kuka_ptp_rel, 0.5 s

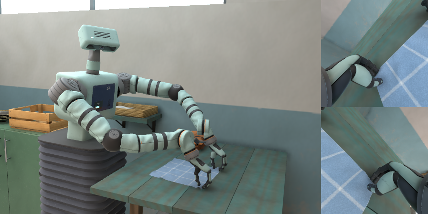R joints 59 16 -41 61 45 -84 73, 632 -74 812, -8 0 -100, 99 -8 -8, 10, tips 13 30 103, 18 53 104, 4 52 105. L joints 86 36 -102 63 80 -43 71, 646 146 814, -8 0 -100, -99 8 8, 17, tips 13 -26 105, 18 -57 106, 4 -54 105. Torso joints 249. Base. Camera 935 -1215 1324, -39 90 -16, 91 40 3

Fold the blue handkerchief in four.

R: PTP_REL {A1 0.02, A2 -0.06, A3 0.13, A4 0.04, A5 0.32, A6 -0.33, A7 -0.04}
R: GRIP(6.8)
R: SET_thumb({thumb_x 0.0, thumb_y -2.1, thumb_z 1.2})
R: SET_index({index_x -0.1, index_y -0.1, index_z 0.9})
L: PTP_REL {A1 0.00, A2 0.32, A3 0.07, A4 0.53, A5 0.24, A6 -0.13, A7 0.14}
L: GRIP(13.8)
L: SET_thumb({thumb_x 0.0, thumb_y 2.5, thumb_z 0.0})
L: SET_index({index_x 0.3, index_y 5.6, index_z -0.3})
L: SET_middle({middle_x 0.0, middle_y 0.9, middle_z 0.0})
